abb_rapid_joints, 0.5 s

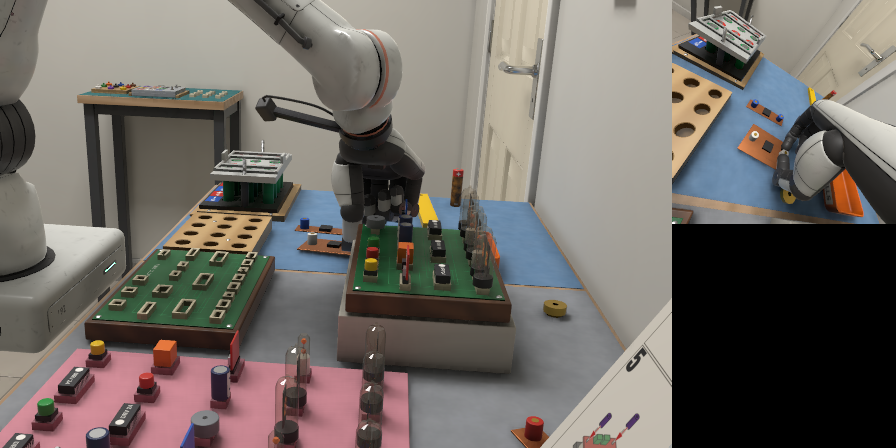R joints 8 19 107 24 70 -130, 568 64 6, 0 0 -100, 21 98 0, 0, tips 24 51 154, 26 80 156, 9 62 97, -14 57 87, -30 57 78. Torso joints 366. Base. Camera 610 -862 338, -8 95 -31, 100 9 4
MoveAbsJ [8.0,18.7,107.4,24.5,70.1,-130.3], vmax, fine, tool0;
g_MoveTo 0.0;
Set_thumb [24.1,51.3,154.1];
Set_index [25.8,80.0,156.5];
Set_middle [9.2,61.7,97.2];
Set_ring [-13.6,57.4,86.6];
Set_little [-29.9,57.3,78.2];
Set_torso [365.6];
Set_base [0.0,0.0,0.0];

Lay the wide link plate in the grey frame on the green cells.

MoveAbsJ [4.9,9.7,105.2,17.5,80.0,-125.6], vmax, fine, tool0;
g_MoveTo 0.3;
Set_thumb [26.5,68.0,146.0];
Set_index [29.1,63.8,147.1];
Set_middle [9.2,62.2,90.8];
Set_ring [-14.1,58.9,80.8];
Set_little [-30.3,59.2,73.2];
Set_base [-0.2,0.2,0.0];
